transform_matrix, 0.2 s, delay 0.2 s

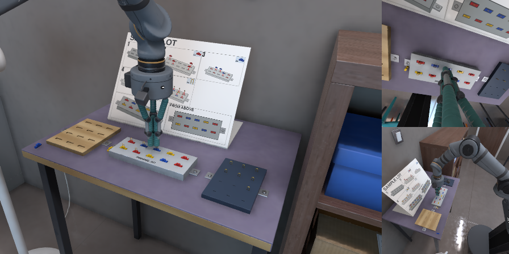R 648 -64 46, 0 0 -100, 87 -50 0, 2. Base. Camera 84 -426 441, 81 36 -46, 43 -90 4
matrix: 0.495 0.869 0.004 0.648 0.869 -0.495 -0.002 -0.064 0.001 0.005 -1.000 0.046; gripper: 0.002
base: 0.000 0.000 0.000

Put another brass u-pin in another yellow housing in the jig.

matrix: 0.495 0.869 0.004 0.642 0.869 -0.495 -0.002 -0.111 0.001 0.005 -1.000 0.057; gripper: 0.022
